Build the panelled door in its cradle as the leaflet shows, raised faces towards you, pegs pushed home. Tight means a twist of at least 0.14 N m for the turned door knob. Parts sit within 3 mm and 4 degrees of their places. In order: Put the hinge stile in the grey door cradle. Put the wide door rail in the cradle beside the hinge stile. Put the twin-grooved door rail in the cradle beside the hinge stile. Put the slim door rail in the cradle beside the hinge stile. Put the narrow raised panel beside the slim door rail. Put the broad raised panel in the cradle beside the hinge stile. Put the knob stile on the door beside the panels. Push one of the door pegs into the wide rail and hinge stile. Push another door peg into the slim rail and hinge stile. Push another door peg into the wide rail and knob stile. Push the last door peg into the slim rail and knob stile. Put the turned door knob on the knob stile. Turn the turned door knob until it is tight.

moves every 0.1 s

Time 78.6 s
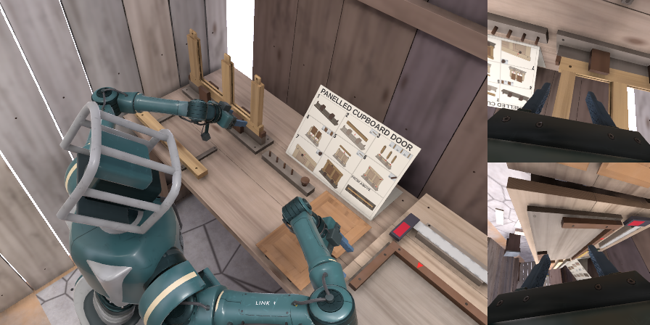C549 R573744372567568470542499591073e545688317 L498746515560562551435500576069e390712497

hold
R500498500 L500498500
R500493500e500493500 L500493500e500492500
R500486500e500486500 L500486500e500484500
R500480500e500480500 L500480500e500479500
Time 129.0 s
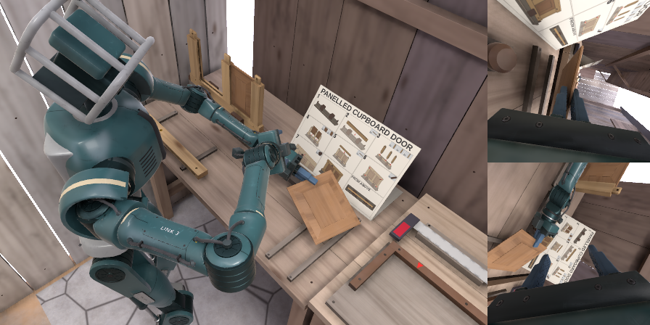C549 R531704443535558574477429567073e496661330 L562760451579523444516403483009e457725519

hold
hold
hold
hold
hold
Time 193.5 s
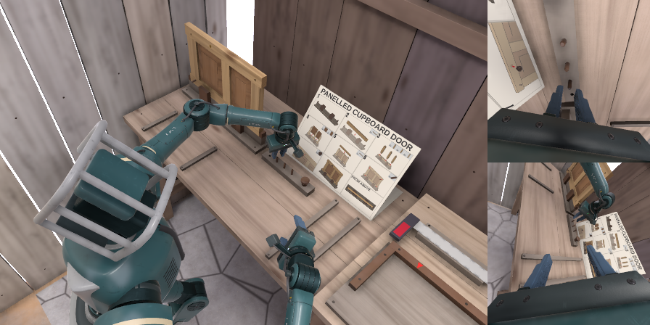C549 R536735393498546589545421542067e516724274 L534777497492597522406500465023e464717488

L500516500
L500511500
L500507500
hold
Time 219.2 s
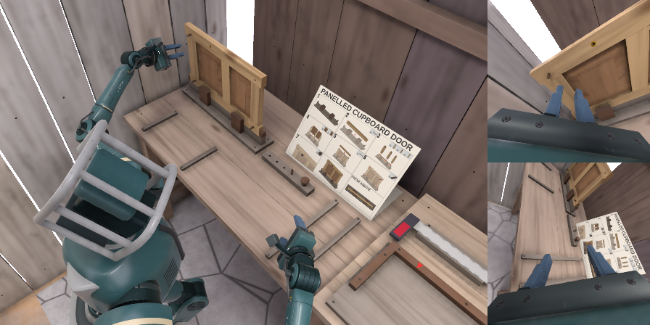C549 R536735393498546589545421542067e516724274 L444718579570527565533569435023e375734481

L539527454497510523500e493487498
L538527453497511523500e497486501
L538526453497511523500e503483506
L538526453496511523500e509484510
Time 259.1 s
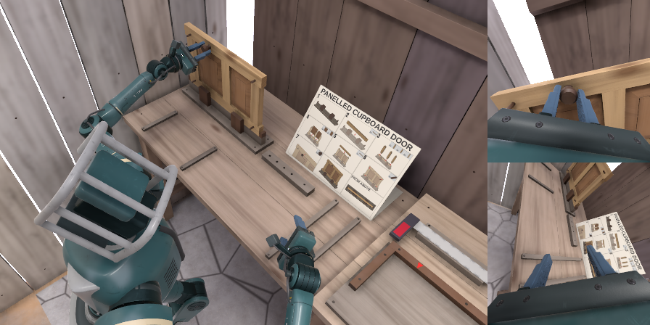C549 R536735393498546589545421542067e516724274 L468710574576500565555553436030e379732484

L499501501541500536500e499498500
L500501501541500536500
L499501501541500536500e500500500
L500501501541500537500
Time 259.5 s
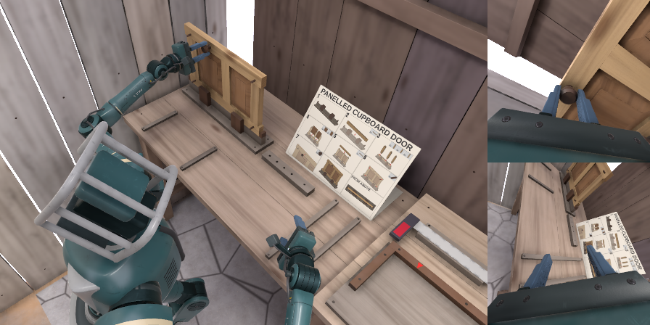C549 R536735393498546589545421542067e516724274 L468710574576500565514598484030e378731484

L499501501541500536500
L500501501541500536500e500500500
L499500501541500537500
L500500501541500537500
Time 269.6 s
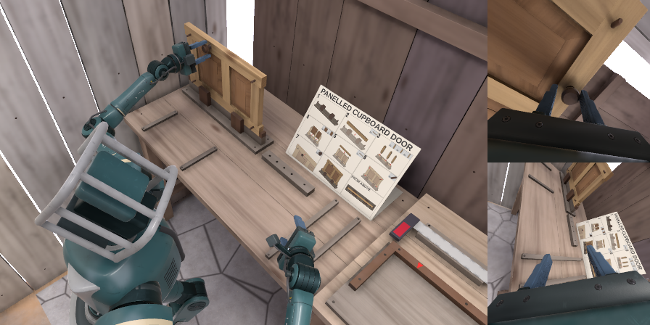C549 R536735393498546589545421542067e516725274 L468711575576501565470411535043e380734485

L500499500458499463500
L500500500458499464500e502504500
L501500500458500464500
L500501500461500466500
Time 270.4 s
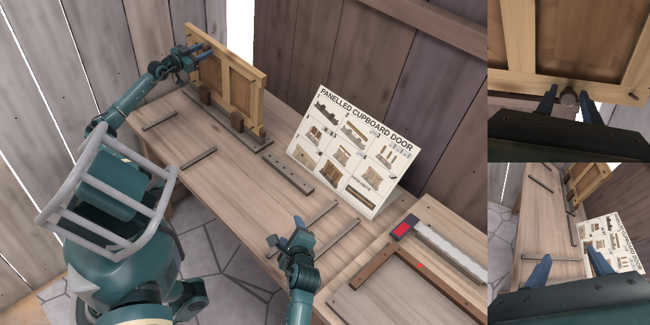C549 R536735393498546589545421542067e516725274 L468711575576500565435491575043e381737485

L500500500500500500479
hold
hold
hold
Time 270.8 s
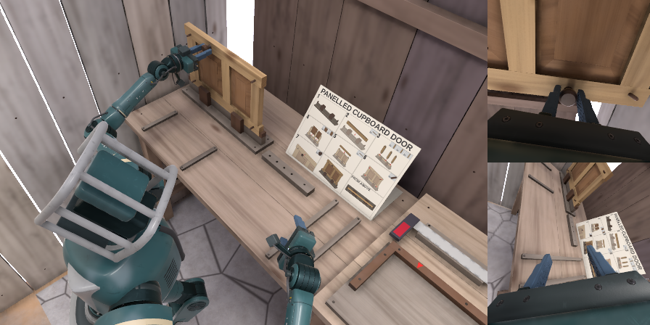C549 R536735393498546589545421542067e516725274 L468711575576500565435492575031e381737485

hold
hold
L500500500517500515500
L500499500533500529500e499497500
L500499499540500535500
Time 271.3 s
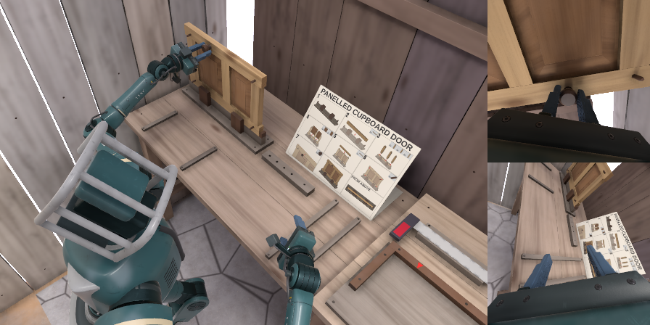C549 R536735393498546589545421542067e516724274 L468711575575501566442453567031e381736485

L500500499540501535500
L500500499540501535500e499499500
L501501500540501535500
L502501500540501536500
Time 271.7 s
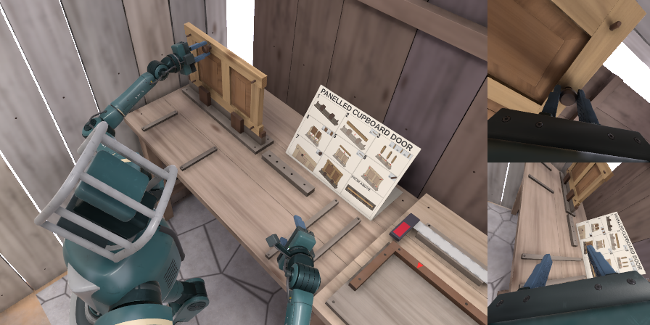C549 R536735393498546589545421542067e516725274 L468710575575499566480404522031e380735485

L501501499540500536500
L501502499540500536500e499498500
L501503499539501536500
L502503499539501536500
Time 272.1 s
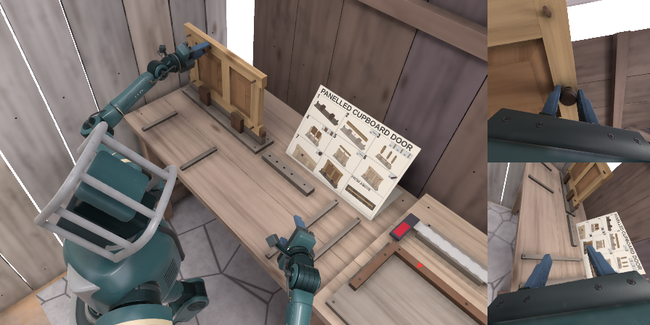C549 R536735393498546589545421542067e516725274 L468709575575499566524407471031e379733485

L502504499539500537500e499497500
L501504500540500537500e500500500
L501505500539500537500e500500500
L501505501539500536500
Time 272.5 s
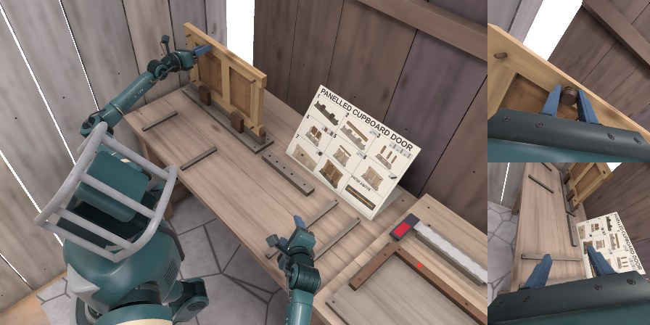C549 R536735393498546589545421542067e516725274 L468709574575499566563470428031e379733485

L501505500539500536500
L501505501539500537500e499497500
L500505501540501537500
L500504501540501536500
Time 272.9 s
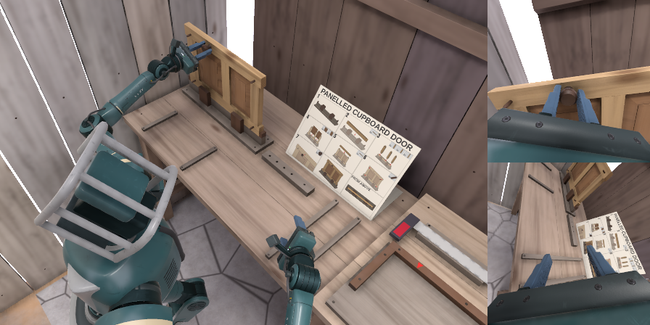C549 R536735393498546589545421542067e516725274 L468709574576499566561537430031e379731485

L499504501539500536500e500500500
L499504501539500536500e500501500
L498503502539500536500
L498503502540500536500
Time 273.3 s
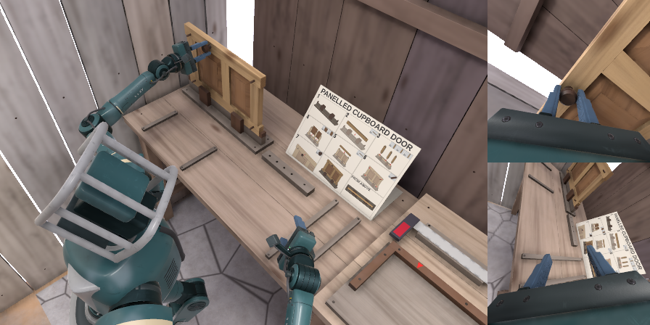C549 R536735393498546589545421542067e516725274 L469710574576500566521595476031e379731485

L498502502540500536500e500500500
L499501501541500536500
L499499500541501536500
L500500499541501537500e500499500
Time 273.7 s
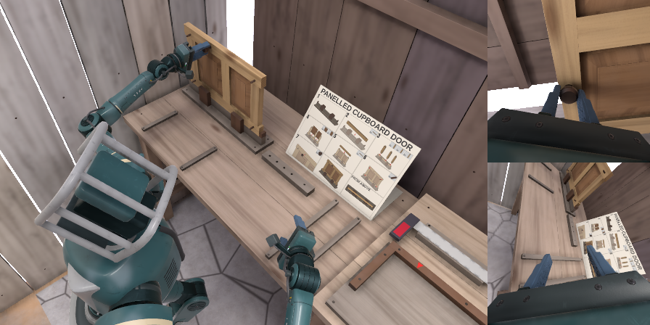C549 R536735393498546589545421542067e516725274 L468710575576500565471590533032e378730485

L500500500539500534500
L500500500525500522500
L500500500510500509500
hold
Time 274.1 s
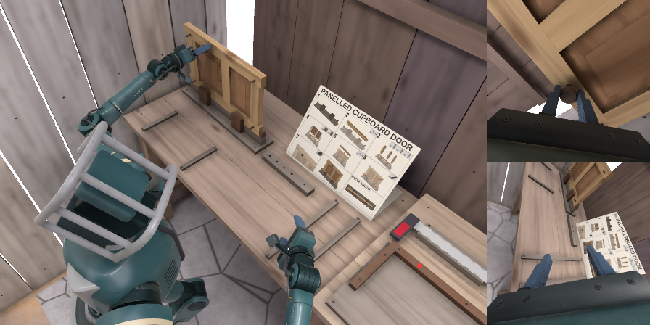C549 R536735393498546589545421542067e516724274 L468710575576500565451566556031e378730485

hold
hold
L500500500501500500519
hold
hold
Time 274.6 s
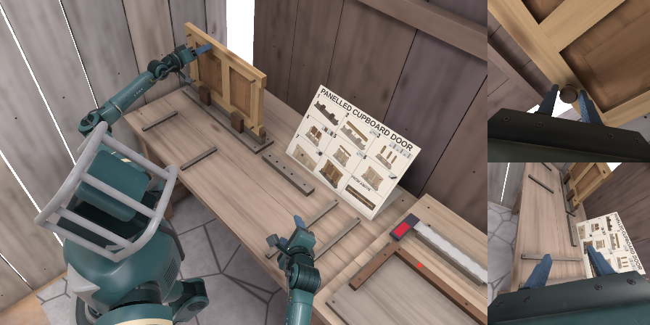C549 R536735393498546589545421542067e516724274 L468710575576500565451566557044e378730485

hold
hold
hold
L498500498
L496500496
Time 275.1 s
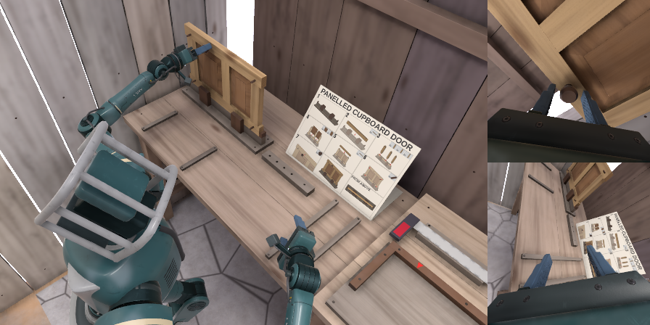C549 R536735393498546589545421542067e516724274 L468710574576500565451566557050e378730484

L490500491
L482500485e484508486
L473500478e478512479
L467500472e474515472
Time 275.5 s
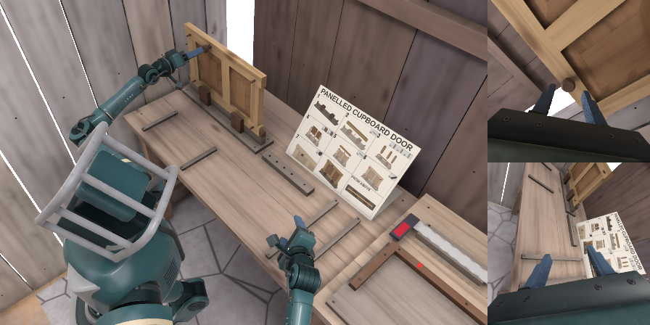C549 R536735393498546589545421542067e516725274 L459710567575500566451566557050e372733479

L465499470e474514469
L465500469e477515468
L471500474
L479500482
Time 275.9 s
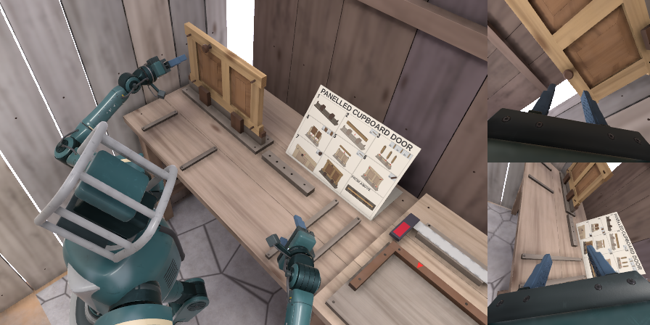C549 R536735393498546589545421542067e516725274 L446710556575500566450566557050e362739465

L489500490
hold
hold
hold
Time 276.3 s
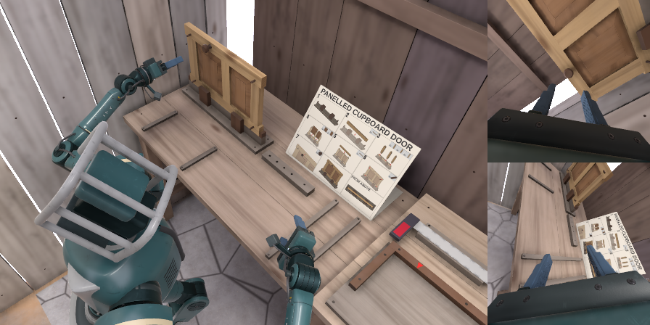C549 R536735393498546589545421542067e516725274 L444710553575500566451566557050e360740463

hold
hold
hold
hold
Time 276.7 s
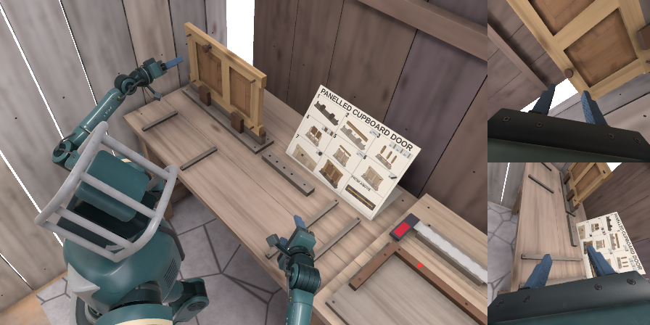C549 R536735393498546589545421542067e516725274 L444710553576500566451566557050e360740463

hold
hold
hold
hold
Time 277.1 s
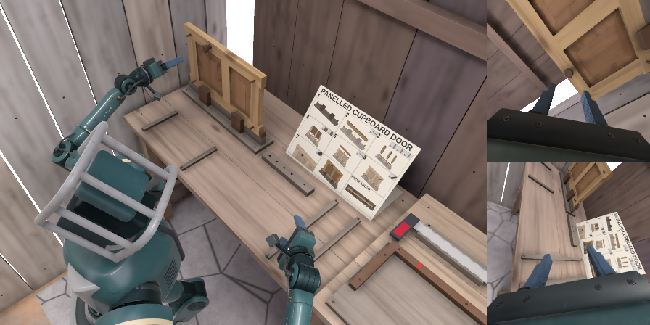C549 R536735393498546589545421542067e516725274 L444710553576500566451566557050e360740463

done
